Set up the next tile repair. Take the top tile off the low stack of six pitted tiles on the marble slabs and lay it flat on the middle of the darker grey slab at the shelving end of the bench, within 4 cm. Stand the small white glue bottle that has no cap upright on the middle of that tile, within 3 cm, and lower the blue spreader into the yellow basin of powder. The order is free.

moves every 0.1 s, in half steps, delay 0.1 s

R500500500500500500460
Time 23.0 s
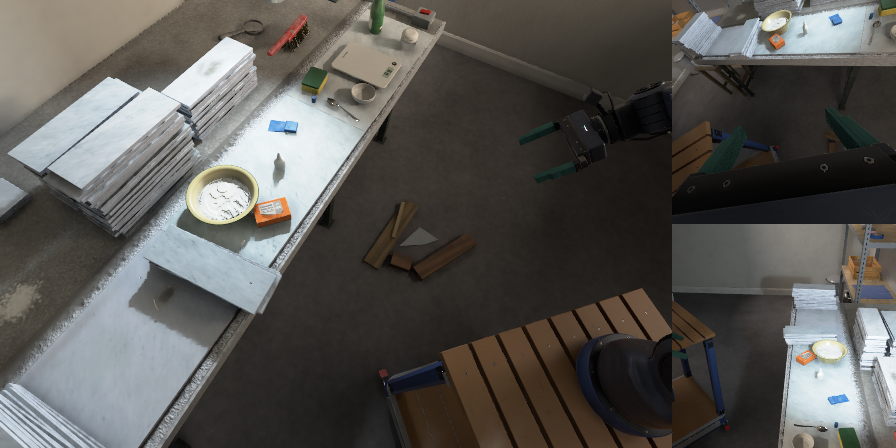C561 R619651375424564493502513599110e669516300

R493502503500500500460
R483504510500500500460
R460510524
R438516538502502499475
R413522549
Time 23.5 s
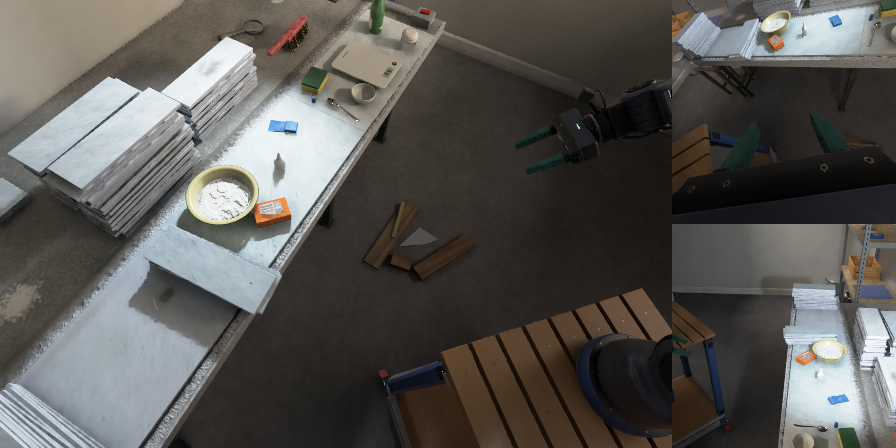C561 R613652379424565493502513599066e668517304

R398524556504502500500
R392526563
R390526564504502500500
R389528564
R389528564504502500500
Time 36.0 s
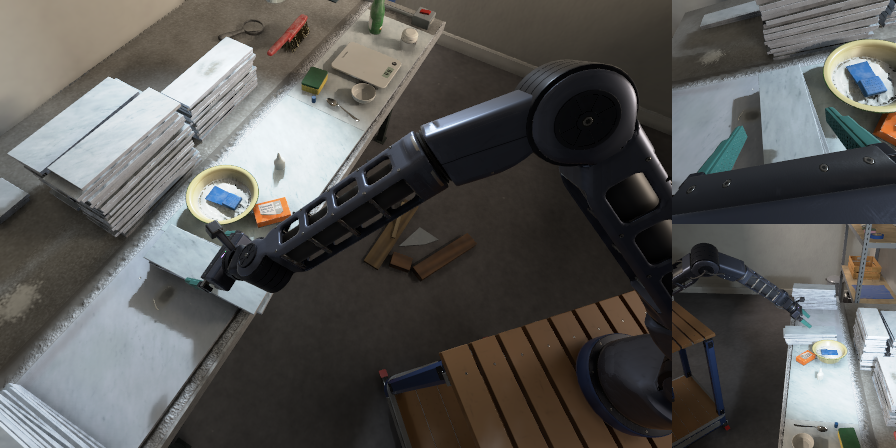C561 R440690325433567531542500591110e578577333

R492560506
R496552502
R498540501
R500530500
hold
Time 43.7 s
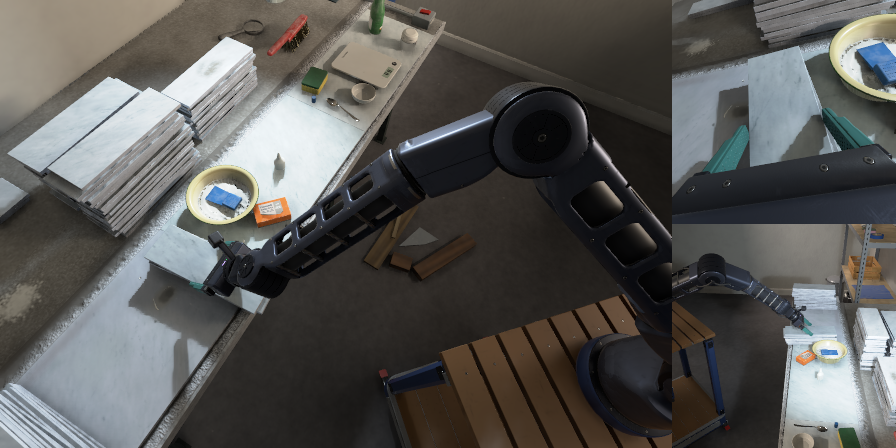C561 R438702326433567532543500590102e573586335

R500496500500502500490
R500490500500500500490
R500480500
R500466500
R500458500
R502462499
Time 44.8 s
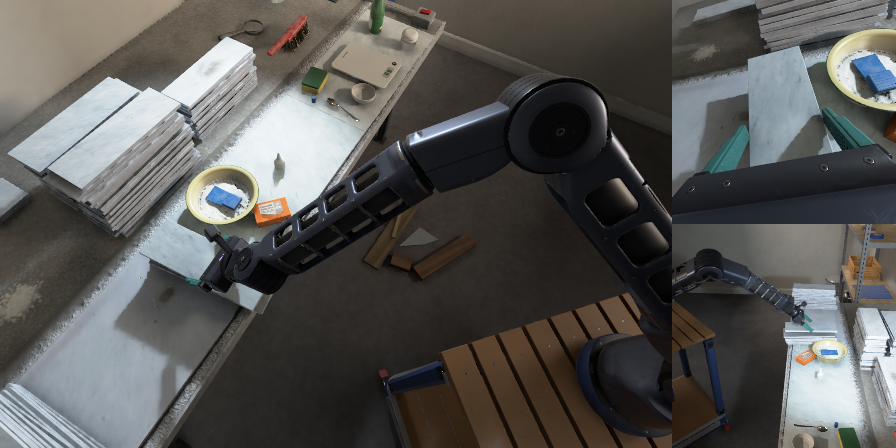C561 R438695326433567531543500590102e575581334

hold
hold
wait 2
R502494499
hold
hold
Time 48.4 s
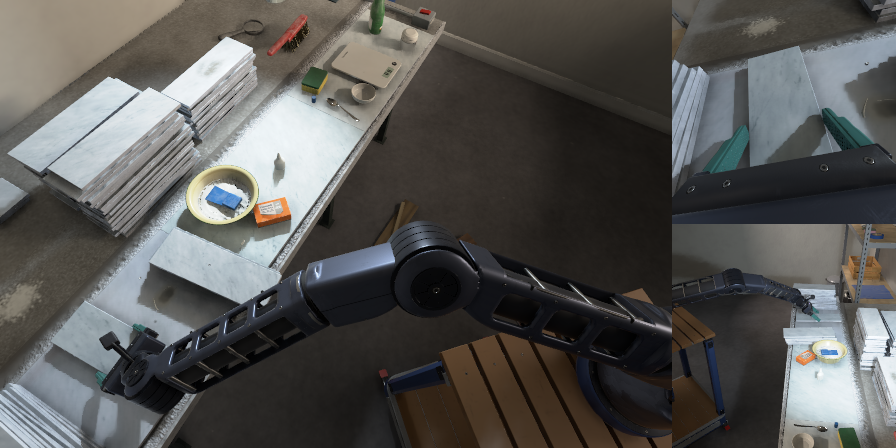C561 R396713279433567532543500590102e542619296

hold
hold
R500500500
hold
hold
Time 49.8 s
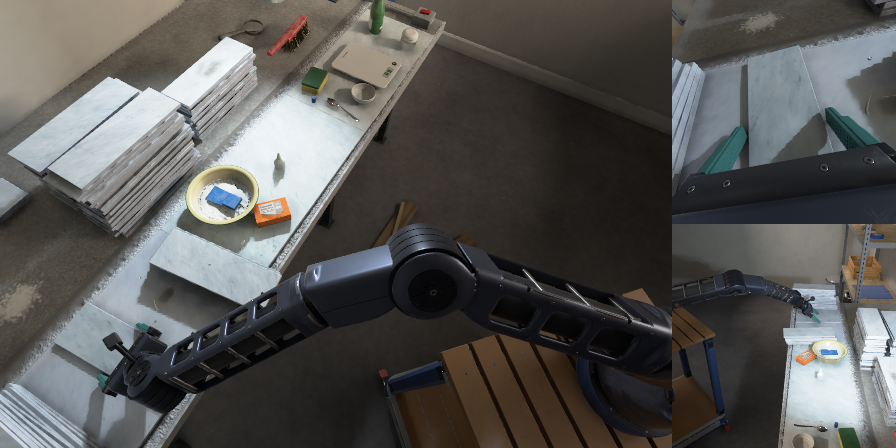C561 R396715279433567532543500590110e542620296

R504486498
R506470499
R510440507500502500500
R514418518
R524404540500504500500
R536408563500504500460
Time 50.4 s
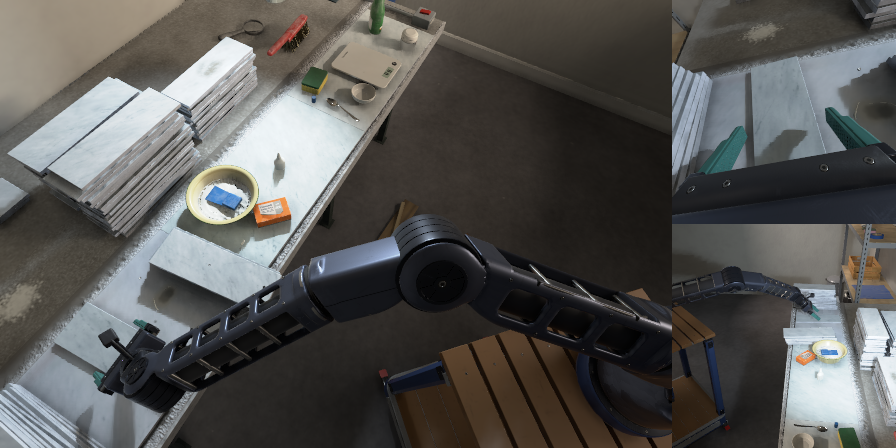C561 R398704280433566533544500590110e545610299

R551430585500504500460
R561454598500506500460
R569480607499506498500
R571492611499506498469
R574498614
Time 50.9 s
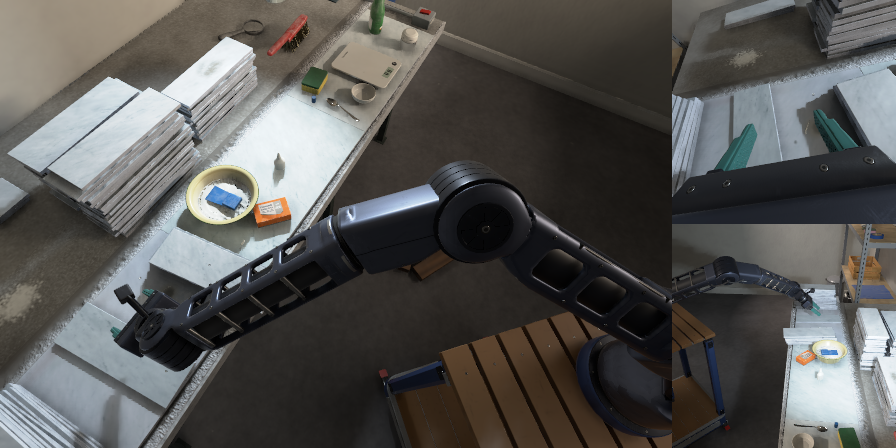C561 R409692300434566535547500588070e556595314

R573500612500504500500
R573500612500504500500
R573500610500506500500
R573500612500506500500
R573500612
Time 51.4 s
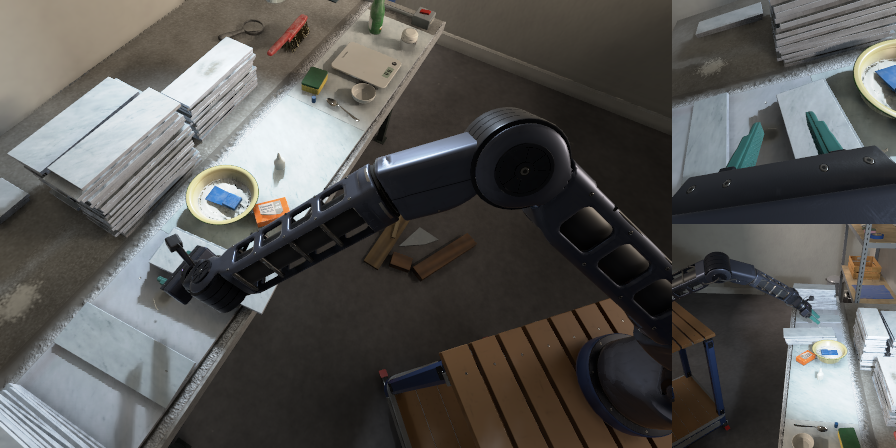C561 R425692325435566537550500587060e568586328

R573500612500504500500
R573498612500506500500
R573500612
R573500612499506498500
R573500612
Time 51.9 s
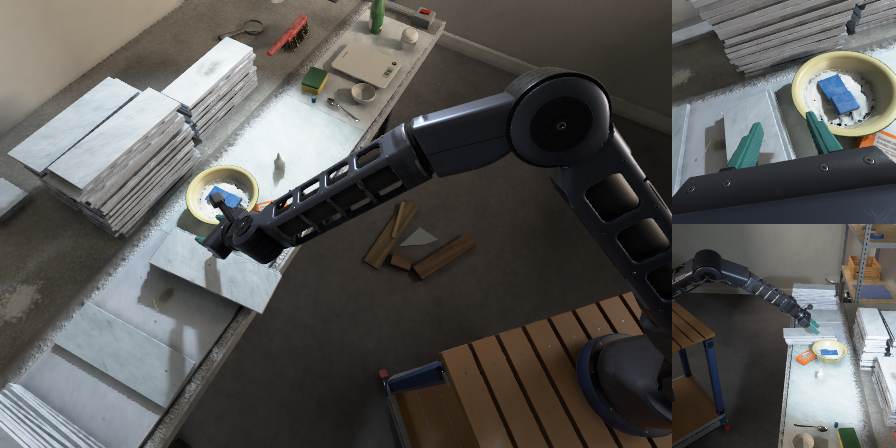C561 R441692350436566540553500585060e581580340

R571500611500504500500
R573500612500506500500
R573498610
R573500610500506500500
R573504612500506500500
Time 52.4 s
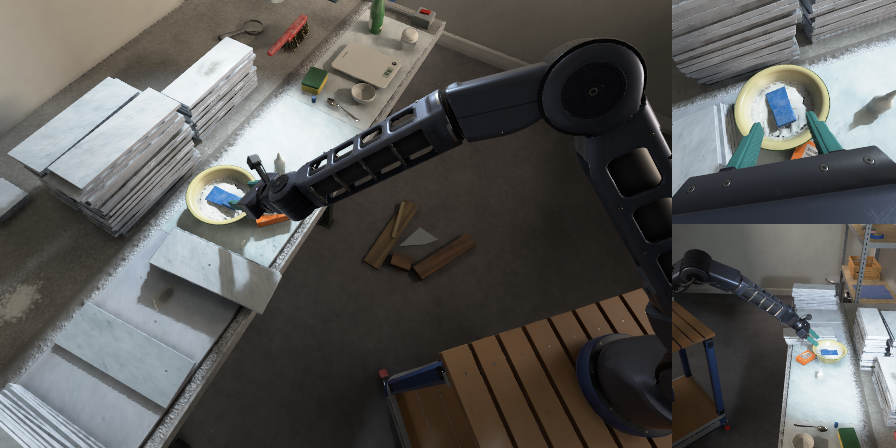C561 R456692375438566542556500583060e594576350

R573508612
R573508610500504500500
R568510605500504500500
R562510595
R547508573
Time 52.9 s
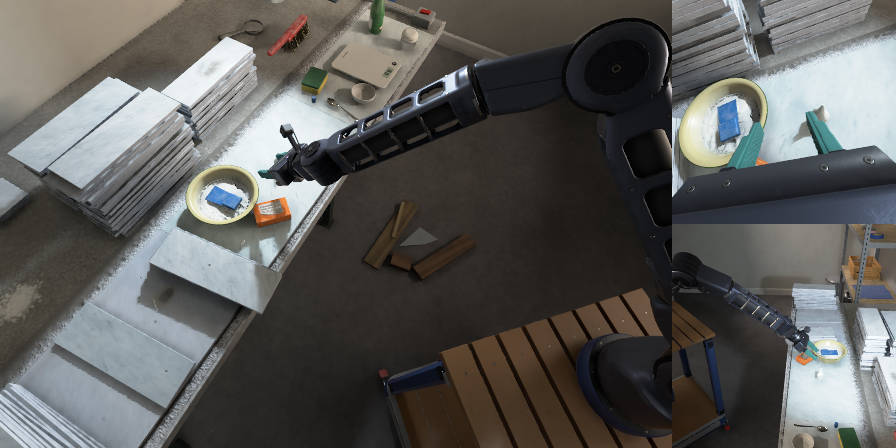C561 R472693400440566544559500581060e605577359

R533506549500502500500
R515502524
R507500512
hold
hold
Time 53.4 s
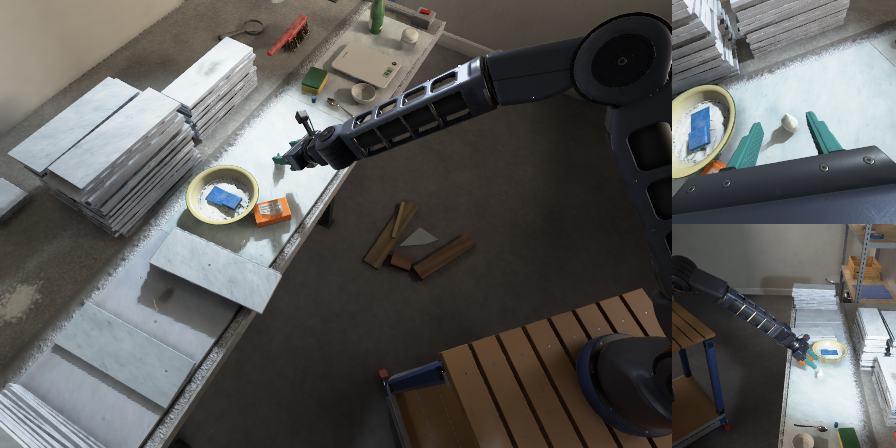C561 R477694408440566545560500580060e609577362

hold
hold
hold
R499508503500500500494
R498516505
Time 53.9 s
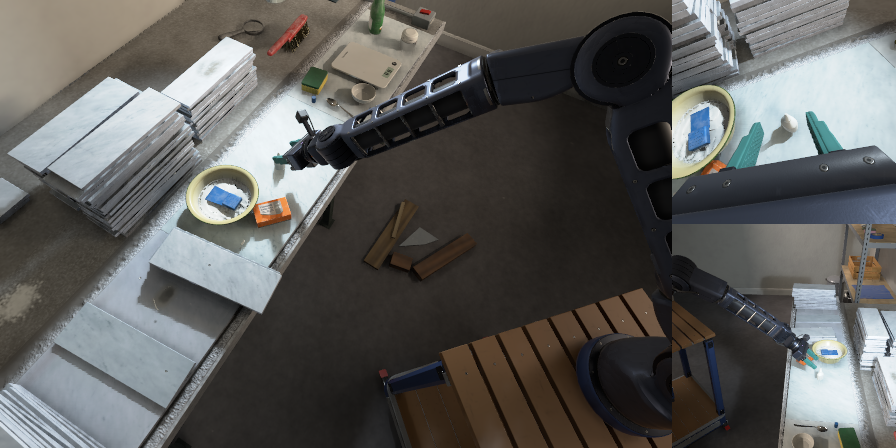C561 R477694408440566545560500580060e608577362

R495526509
R493530510
R491534510
R489536509
R487534510
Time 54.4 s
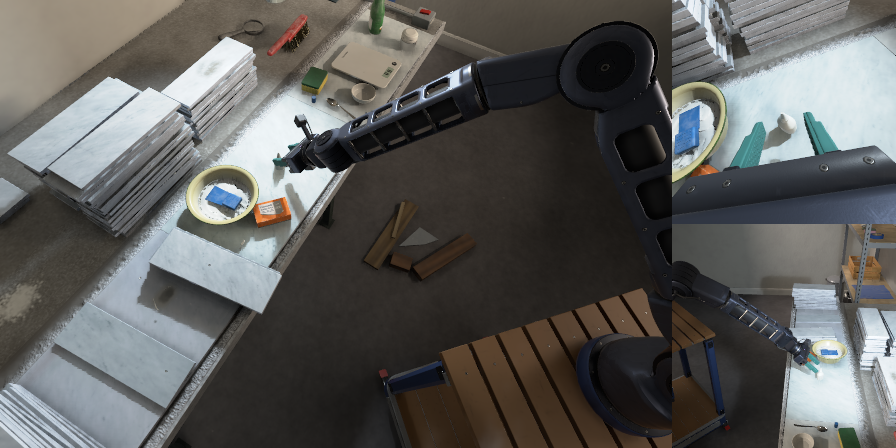C561 R476701410440566545560500580054e607584365

R487534510
R489534509
R487534510
R489534509
R491528508
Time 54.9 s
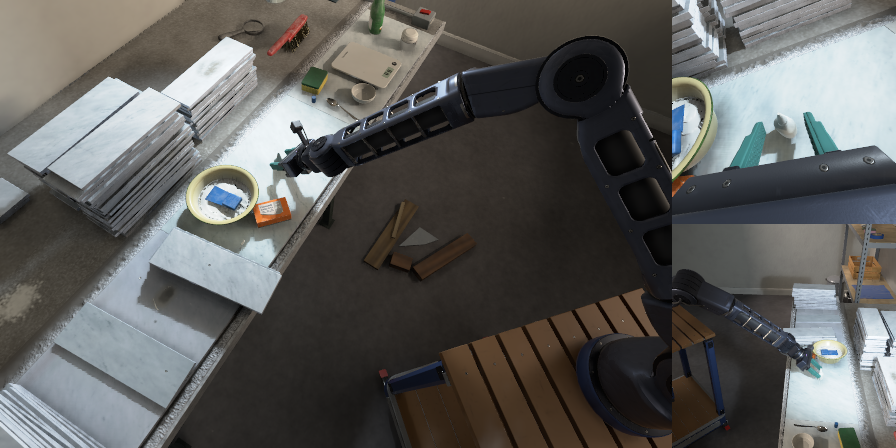C561 R473709412440566545560500580054e604591367

R492524508
R493520505
R495512504
hold
hold
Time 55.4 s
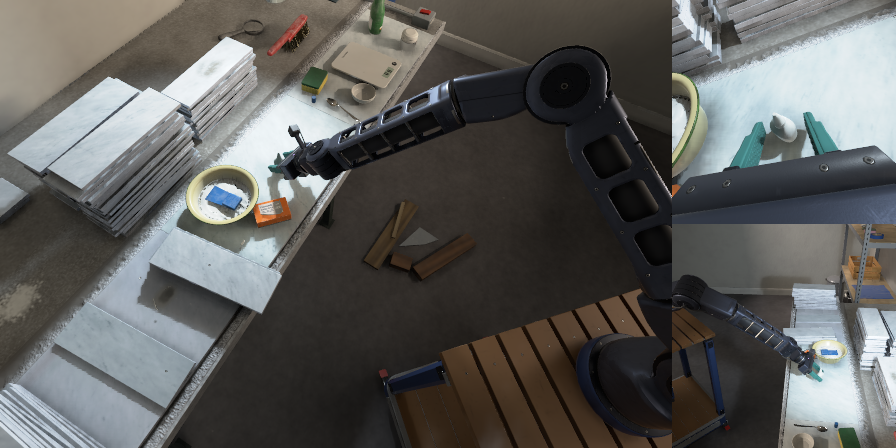C561 R471713414440566545560500580054e602595368

hold
hold
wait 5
R500500500500500500466
hold
hold
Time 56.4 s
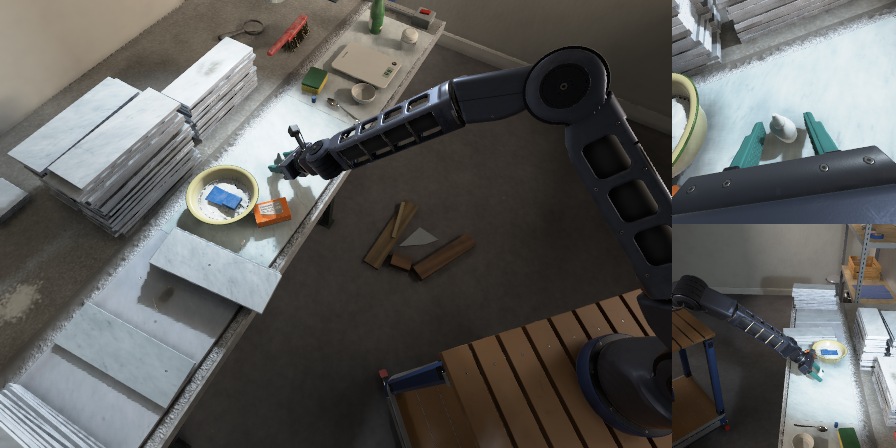C561 R471713414440566545560500580054e602595368

hold
hold
hold
hold
R500492500
R500478500
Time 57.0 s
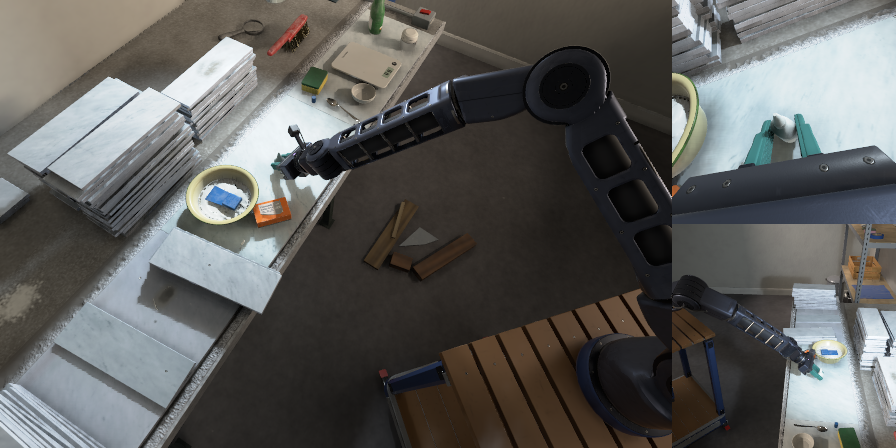C561 R471713414440566545560500580030e602595368

R499454498
R499432498
R500426500
R500438500
R500460500
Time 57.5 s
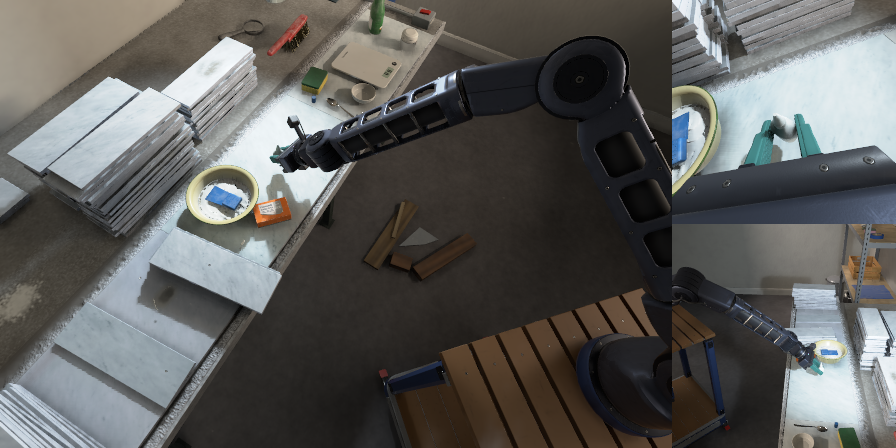C561 R471701414440566545560500580030e603585363

hold
hold
hold
hold
hold
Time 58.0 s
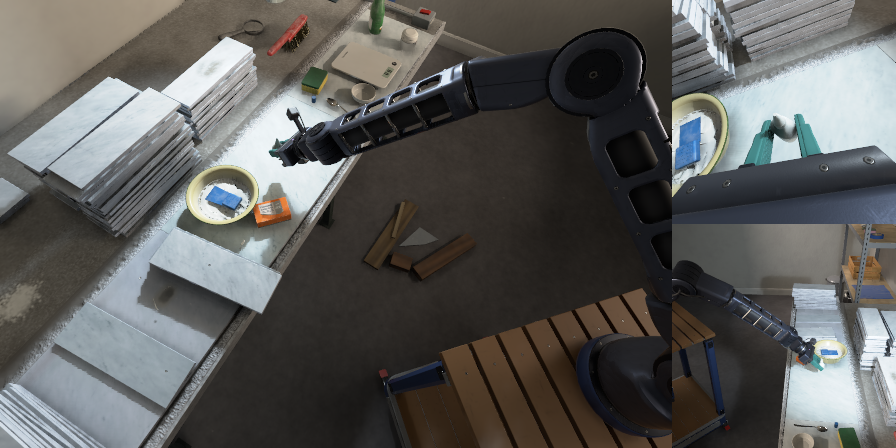C561 R471698414440566545560500580030e603583362

hold
hold
hold
hold
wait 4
R495494489
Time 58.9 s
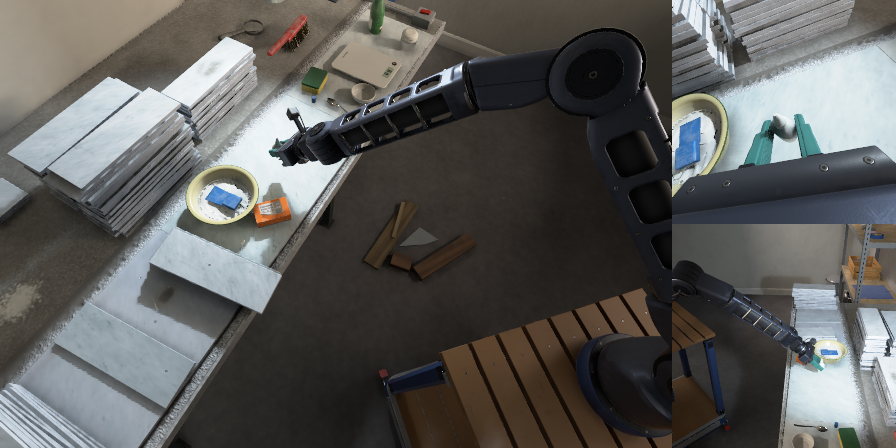C561 R471698414440566545560500580030e603583362

R487486475
R472476451502498499500
R458470429502496499500
R444472407500494500500
R439478396500492500500
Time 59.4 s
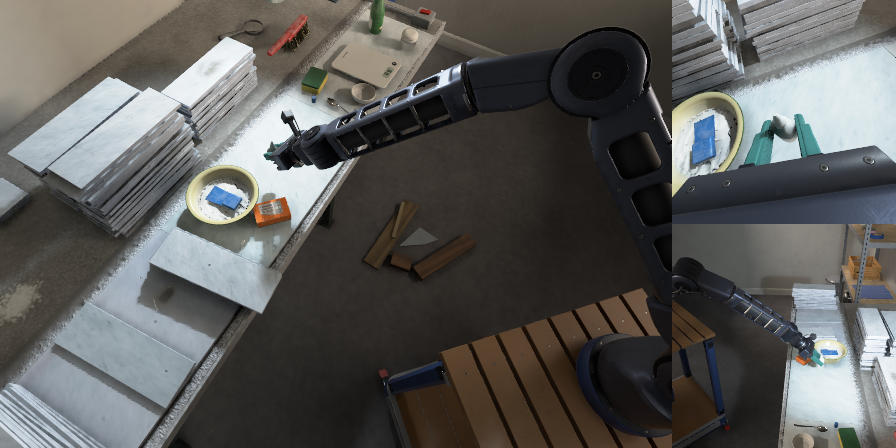C561 R466694404439566544559500581030e599579357

R436488389500492500500
R435492387500492500500
R432498386500494500500
R432498386500494500500
R432500386500494500500
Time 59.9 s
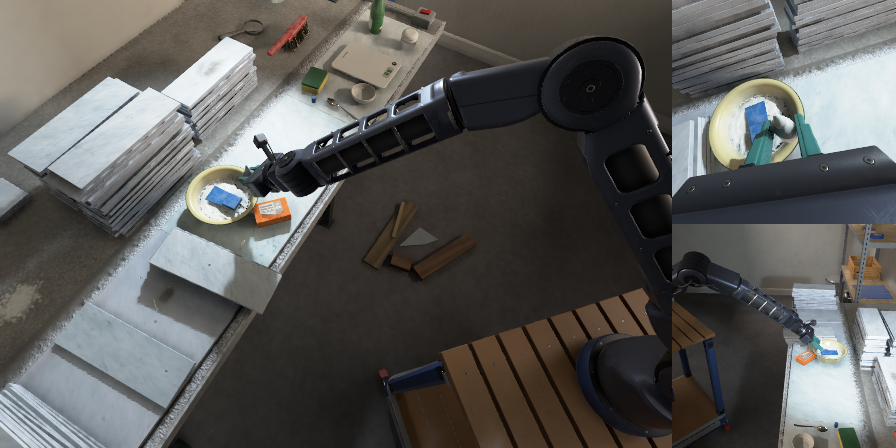C561 R452692380437566541554500584030e589579348

R434500385500492500500
R434502385500492500500
R434500385500492500500
R432500386500494500500
R433498387500494500500
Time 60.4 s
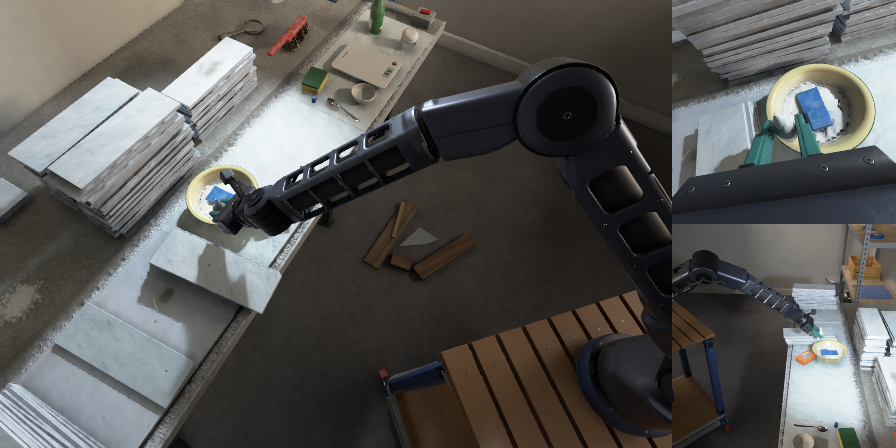C561 R438692354435566537550500587030e578582337

R432498386500494500500
R435498387500492500500
R434500385500492500500
R435500387501492502500
R432500386501494502500
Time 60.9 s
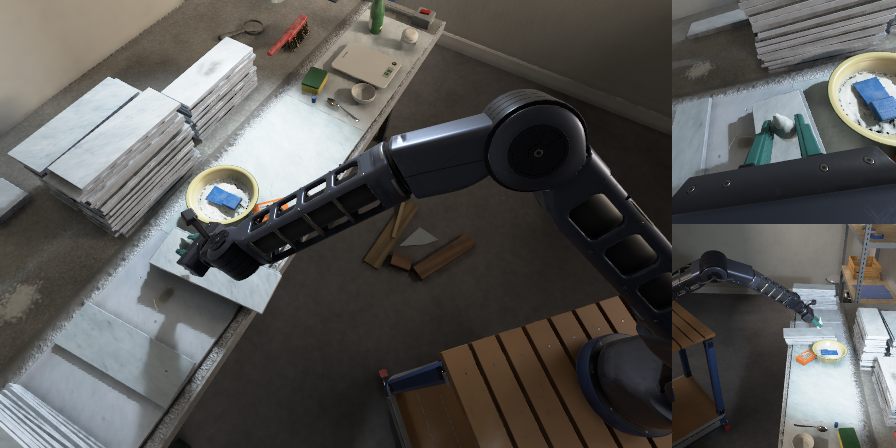C561 R423692329433566534545500589030e566587326

R435500387500494500500
R432500386500494500500
R435498387498494501500
R434500385498492501500
R435500387501492502500
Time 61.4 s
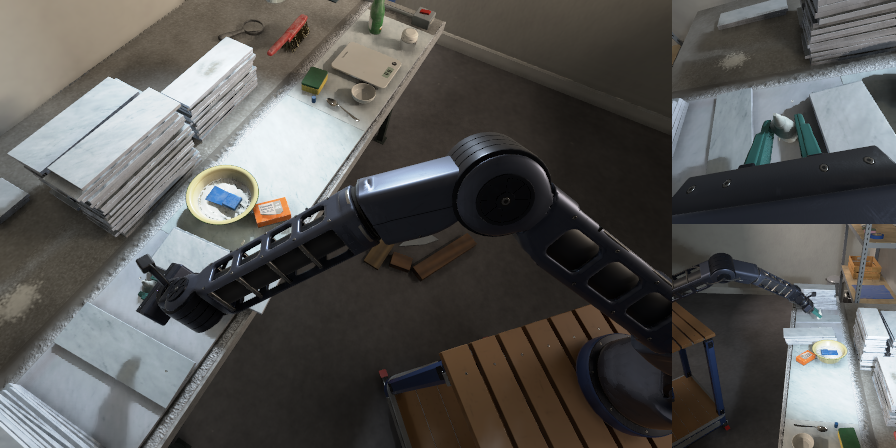C561 R409692303432567530541500591030e555595312

R437506392501492502500
R441514401501492502500
R454532420
R465552441
R480568465
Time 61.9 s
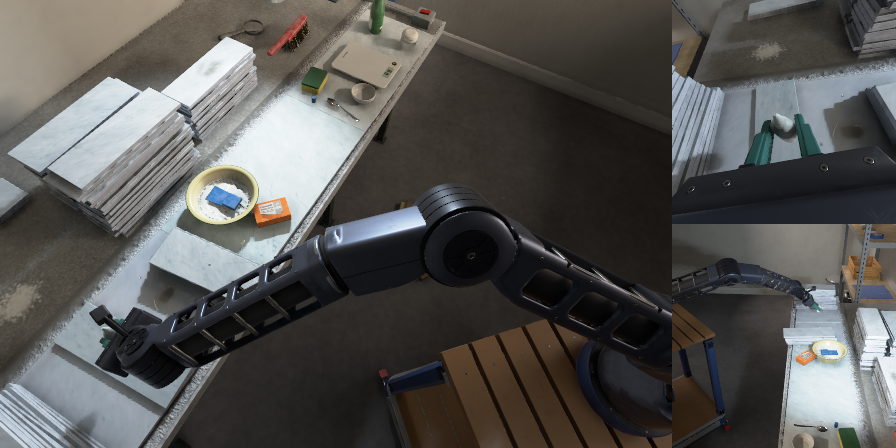C561 R397695282430566527536500593030e547607299

R491572484500500500500
R498560496
R500544500
R500528500
R500520500500500500526
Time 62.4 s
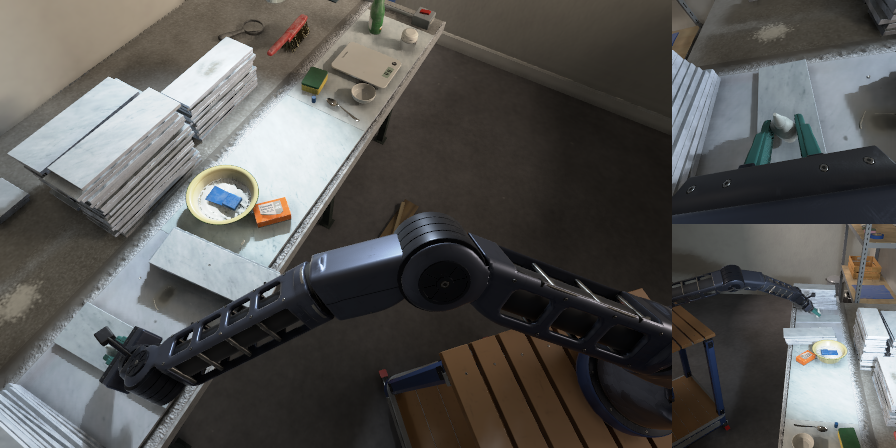C561 R395708279430566527536500593030e544615297

hold
hold
hold
hold
R500500500
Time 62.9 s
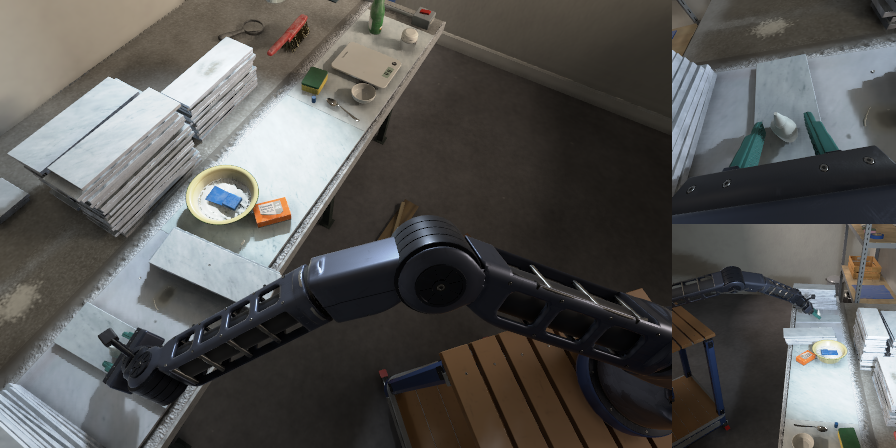C561 R395710279430566527536500593056e543616296

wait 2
R505490498
R513478494
R526454491
R537434486500500500524
R547410482
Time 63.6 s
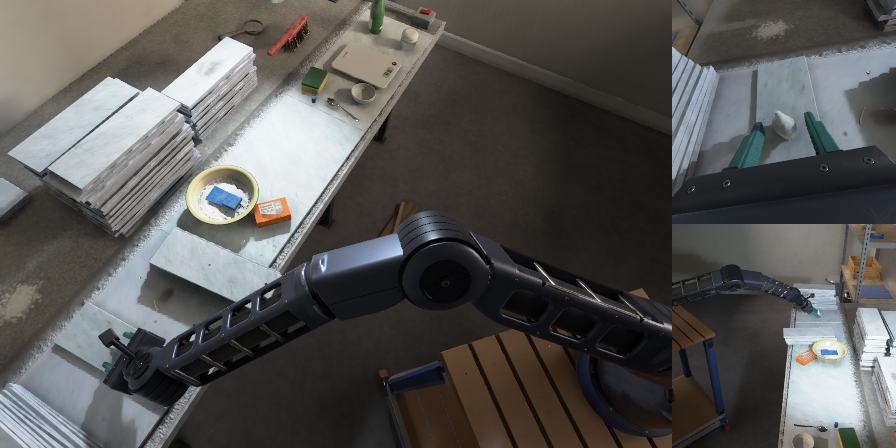C561 R398706278430566527536500593056e546608298

R548402481
R545400482
R537408484
R527428488
R517452495
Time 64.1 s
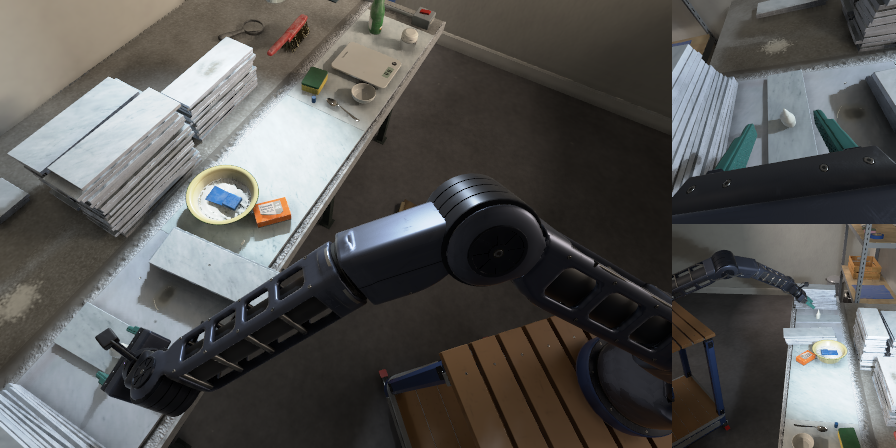C561 R407685274430566527536500593080e554590300

R508476499
hold
hold
hold
hold
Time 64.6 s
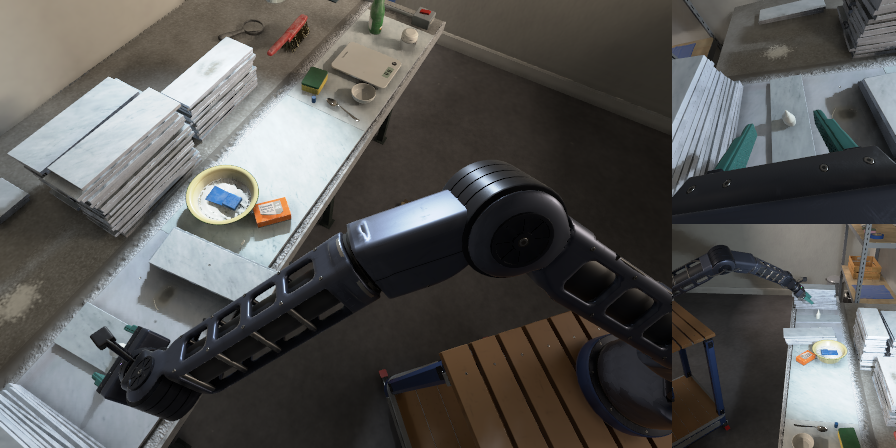C561 R409681273430566527536500593080e555587300

hold
hold
hold
hold
hold
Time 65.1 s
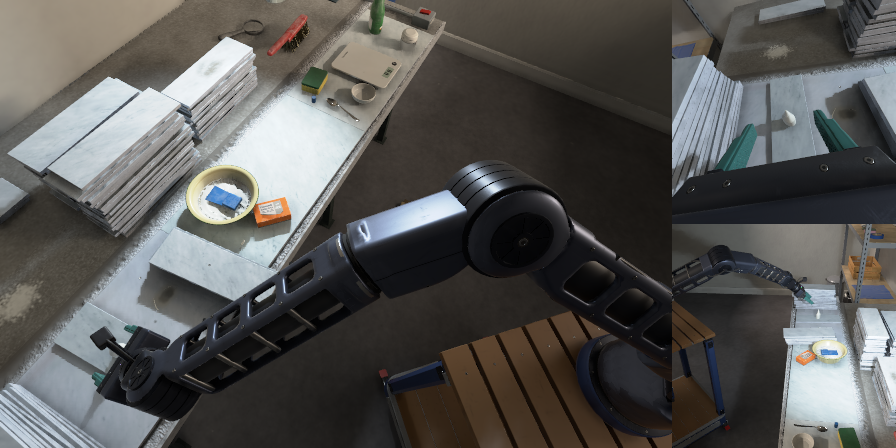C561 R409681273430566527536500593080e555587300

hold
hold
hold
hold
hold
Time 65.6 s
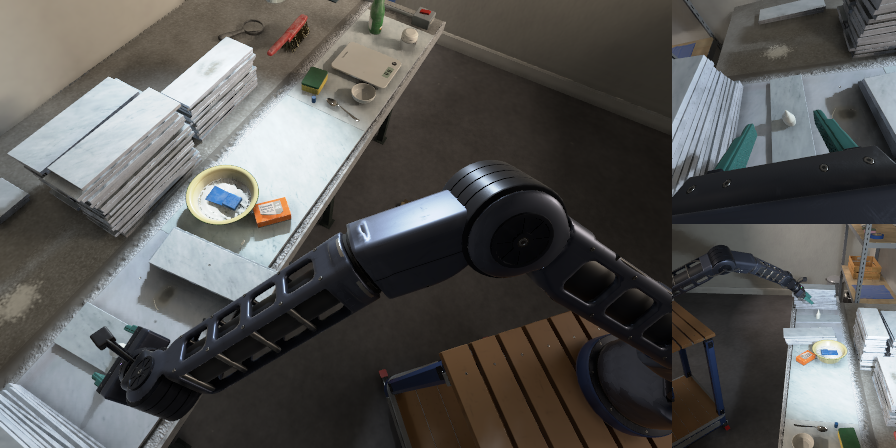C561 R409681273430566527536500593080e555587300

done
